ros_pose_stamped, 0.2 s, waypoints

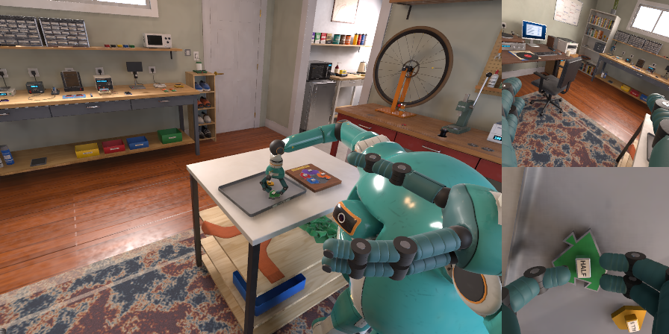R 279 -534 22, 0 -1 -100, 89 -46 0, 26, tips 0 -23 129, 12 21 131, -12 21 131. L 308 290 539, 90 -43 -7, -40 -88 24, 126, tips 0 75 145, 12 -74 147, -12 -74 147. Base. Camera 425 523 693, -3 -89 -45, -100 1 5
right_pose: {position: {x: 0.2794, y: -0.5342, z: 0.0218}, orientation: {x: 0.854, y: 0.521, z: -0.004, w: 0.003}}
right_gripper: {position: 0.0264}
right_thumb: {thumb_x: 0.0000, thumb_y: -0.0226, thumb_z: 0.1292}
right_index: {index_x: 0.0115, index_y: 0.0209, index_z: 0.1310}
right_middle: {middle_x: -0.0115, middle_y: 0.0208, middle_z: 0.1307}
left_pose: {position: {x: 0.3077, y: 0.2903, z: 0.5394}, orientation: {x: 0.728, y: -0.072, z: 0.641, w: 0.231}}
left_gripper: {position: 0.1261}
left_thumb: {thumb_x: 0.0000, thumb_y: 0.0751, thumb_z: 0.1454}
left_index: {index_x: 0.0115, index_y: -0.0741, index_z: 0.1465}
left_middle: {middle_x: -0.0115, middle_y: -0.0741, middle_z: 0.1465}
base: {forward: 0.0000, left: 0.0000, turn_left: 0.000}

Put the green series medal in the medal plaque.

right_pose: {position: {x: 0.2792, y: -0.5337, z: 0.0134}, orientation: {x: 0.854, y: 0.521, z: -0.004, w: 0.003}}
right_gripper: {position: 0.0266}
right_index: {index_x: 0.0115, index_y: 0.0210, index_z: 0.1309}
right_middle: {middle_x: -0.0115, middle_y: 0.0209, middle_z: 0.1306}
